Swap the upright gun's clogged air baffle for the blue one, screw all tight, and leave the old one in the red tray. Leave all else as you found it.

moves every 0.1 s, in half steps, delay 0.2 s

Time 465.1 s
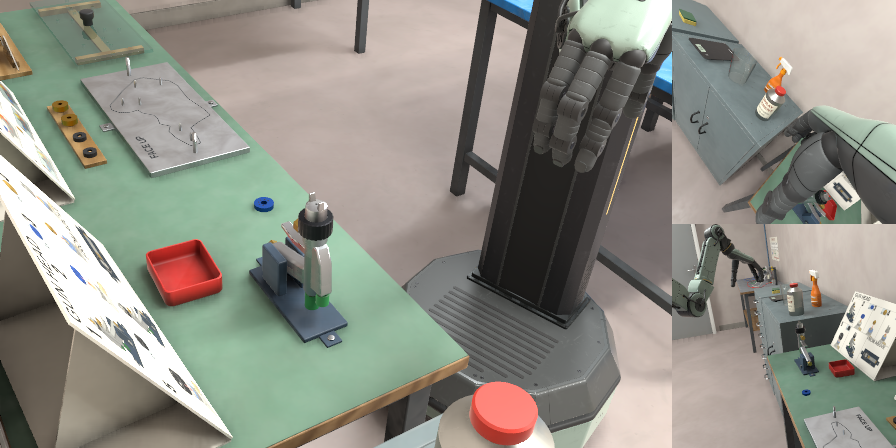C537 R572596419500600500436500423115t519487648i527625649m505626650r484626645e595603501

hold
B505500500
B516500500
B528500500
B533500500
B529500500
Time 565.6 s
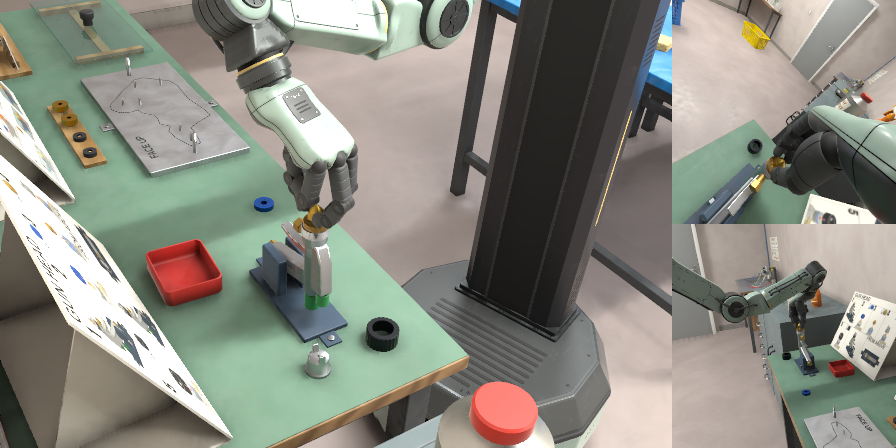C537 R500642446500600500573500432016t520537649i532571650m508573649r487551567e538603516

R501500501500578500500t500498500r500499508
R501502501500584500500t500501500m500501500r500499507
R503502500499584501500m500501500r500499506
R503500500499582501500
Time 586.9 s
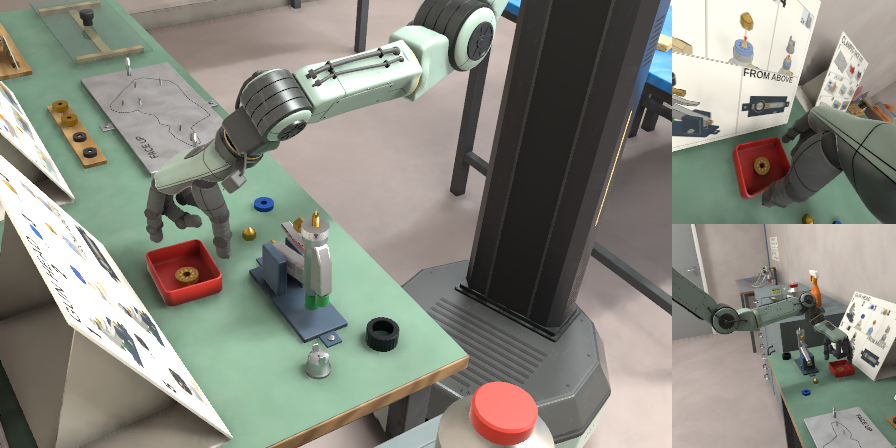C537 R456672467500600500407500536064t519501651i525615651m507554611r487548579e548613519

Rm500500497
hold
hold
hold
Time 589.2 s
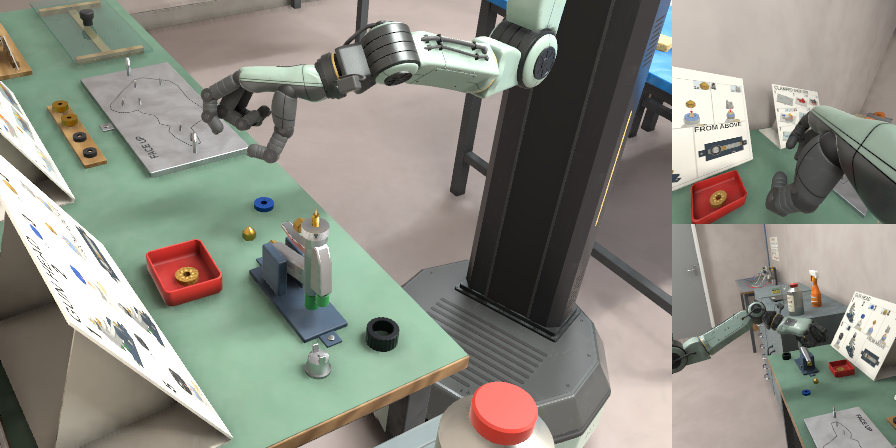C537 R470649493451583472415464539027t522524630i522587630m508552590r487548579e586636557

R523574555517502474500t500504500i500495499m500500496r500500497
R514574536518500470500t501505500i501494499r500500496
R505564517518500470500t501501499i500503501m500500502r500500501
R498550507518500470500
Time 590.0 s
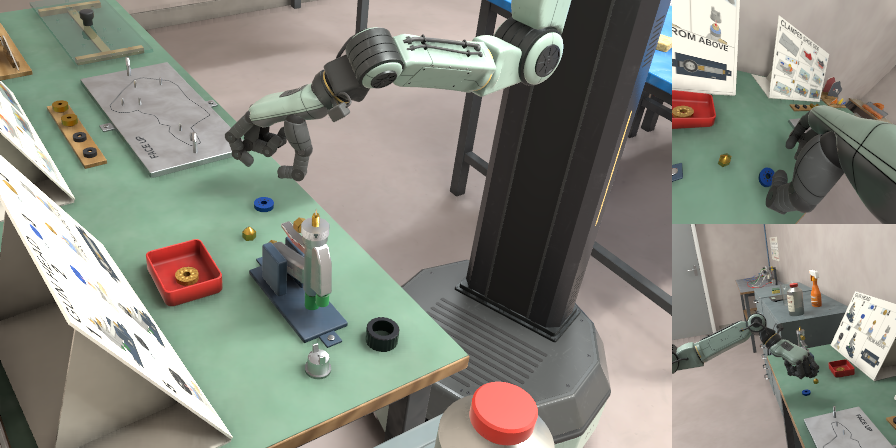C537 R479674512486599493406489533025t522526629i522587630m508553590r487548579e587636559

R499502501506500489500
hold
R500500500500500497500
hold
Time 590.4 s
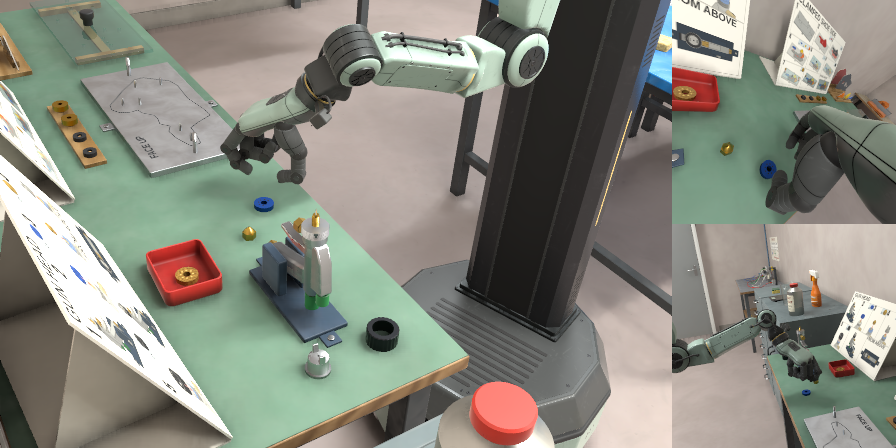C537 R479676512499600500405499532025t522526628i522587630m508553590r487548580e580635554

hold
R499512499
R499524499
R499536499
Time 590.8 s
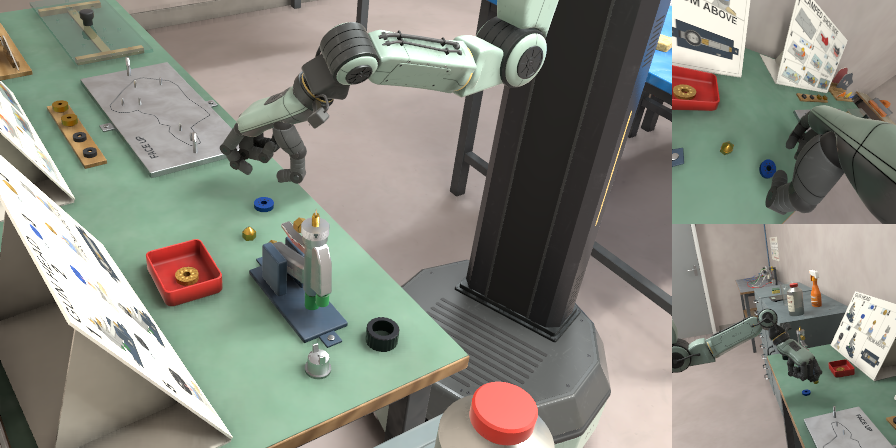C537 R479676512500600500405500532025t522526628i522587630m508553590r487548580e579635554

R499544501
R500546500
R500544500
R500532500
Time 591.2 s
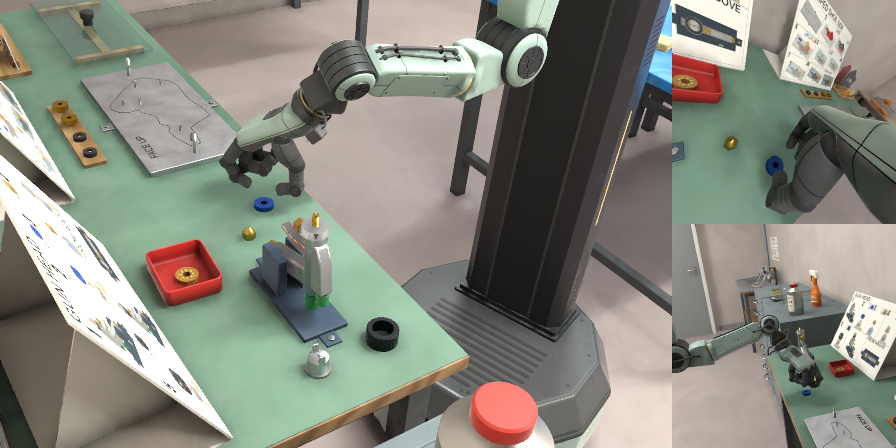C537 R479683512500600500405500532025t522526628i522587630m508553590r487548580e580635554

R501520501
hold
R501506501
hold
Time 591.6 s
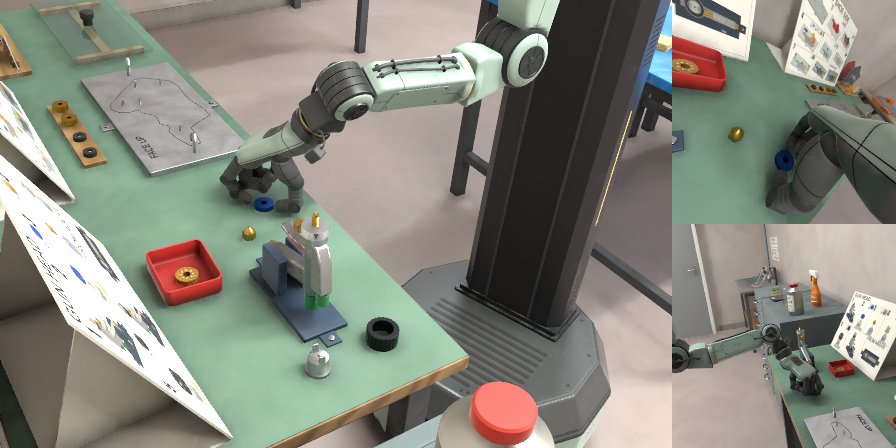C537 R479690512500600500405500532025t522526628i522587630m508553590r487548580e580635555

Ri500501501
Rt500502500i500499501
Rt500505500i501496501
hold
Rt500504500i500496501
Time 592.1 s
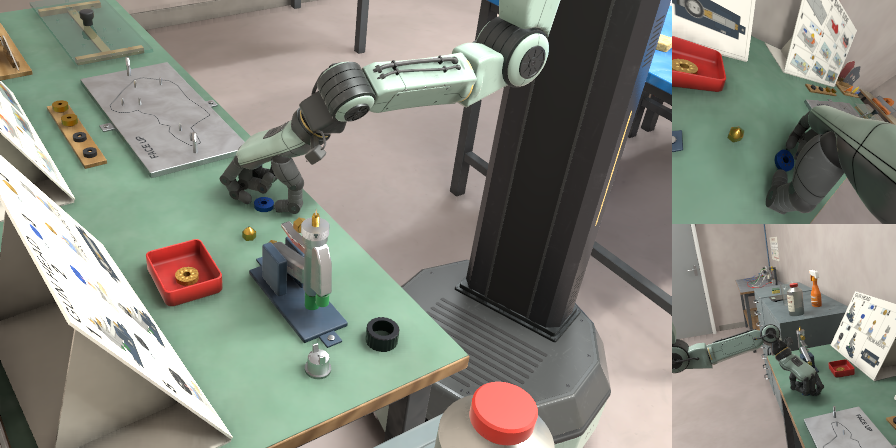C537 R479690512499600500405499532024t522527628i522586630m508553590r487548580e581635555

Ri500496501
Ri500496501
Rt500502500i501496501
Rt500503500i500499501
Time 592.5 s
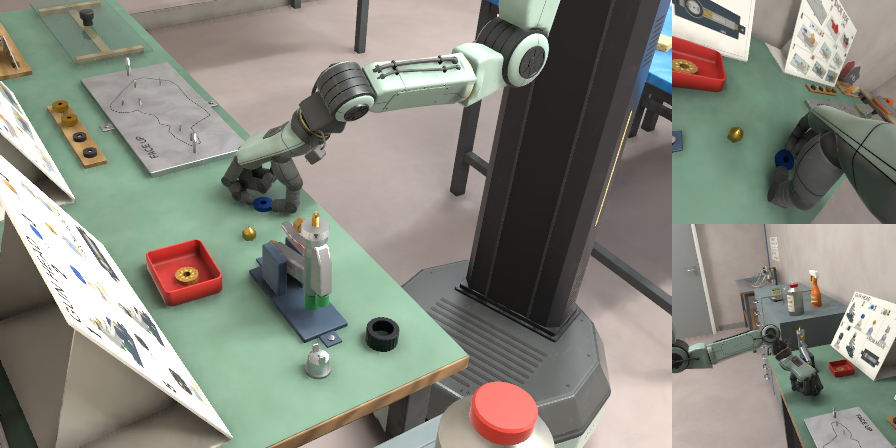C537 R479690512499600500405499532016t523531629i523581630m508553590r487548580e580635555

Rt500500499i500499500m500500499
Rt500502499i500497499m500500497r500500497
Rt500504498i500495498m500500496r500500496
Ri501495499m500500496
R501502499t501506499i501494499m500500496r500500497
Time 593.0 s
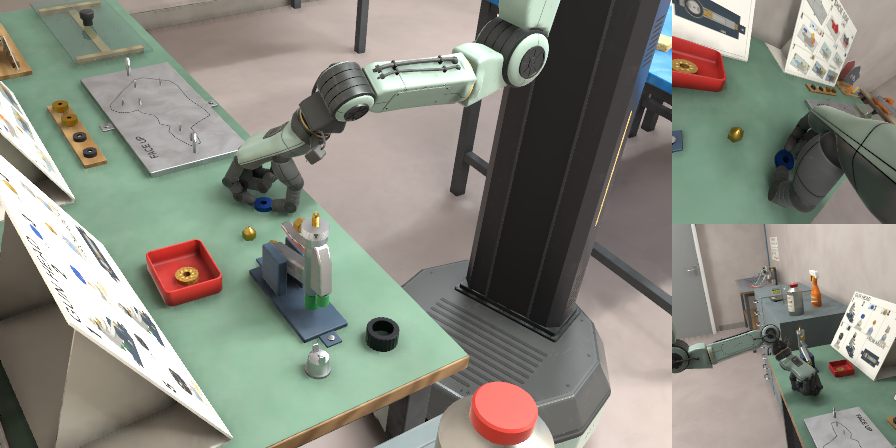C537 R479690512500600500405500532015t522532628i523579630m508553588r487549579e580635555

R501496499m500500496r500500497
R501488499m500500496r500500497
R500482500t501507497i501494498m500500496r500501497
R500480500i501494498m500500496r500501497
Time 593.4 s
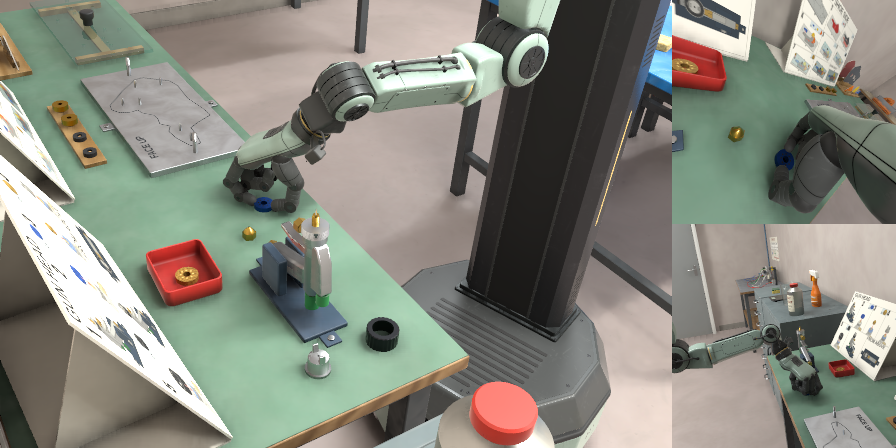C537 R479690512500600500405500532013t523533629i524578630m508553583r487549574e580635555

R501484501500500503500
R501488501497500506500i501493498m500501497r500501497
R501488501494498511500
R503486500492496518500
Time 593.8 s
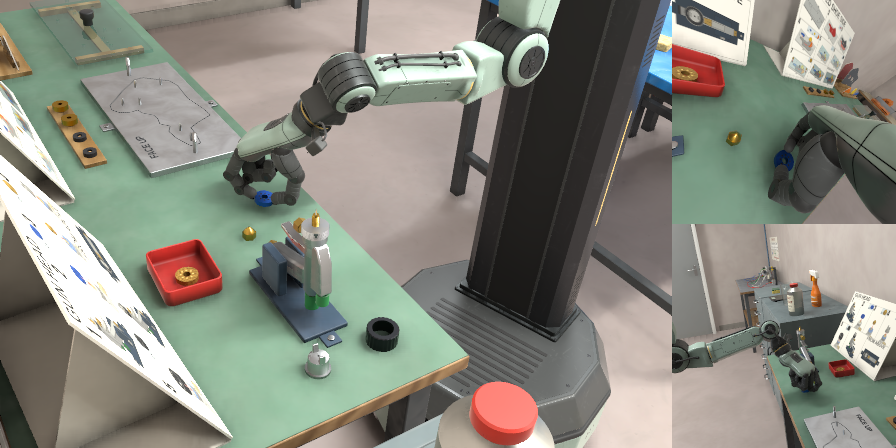C537 R479686512499600500405499532013t523533629i524578630m508553578r487550570e581635555

R506482500488496525500t500507497r500501499
R507478499485494528500
R507472496484494530500
R510466491483494532500
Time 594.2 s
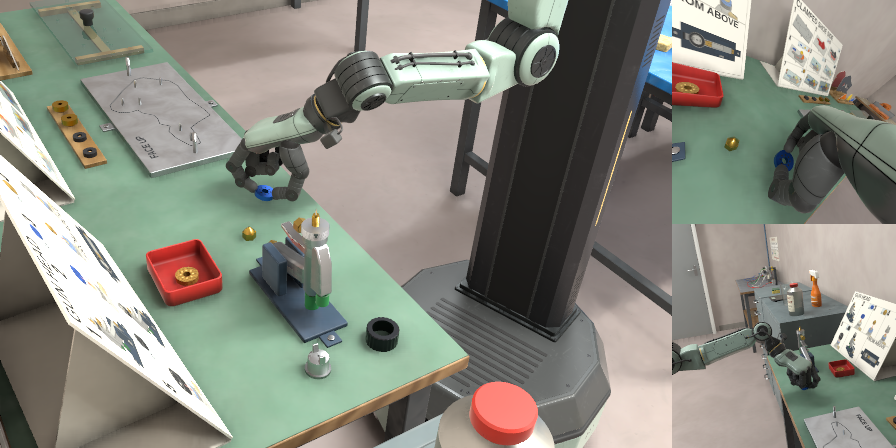C537 R479683512486599493405489530013t523533629i524578631m508554576r487551568e588637559

R512460484482492530500
R515456475482492530500
R517454465482492530500
R519452453480490529500
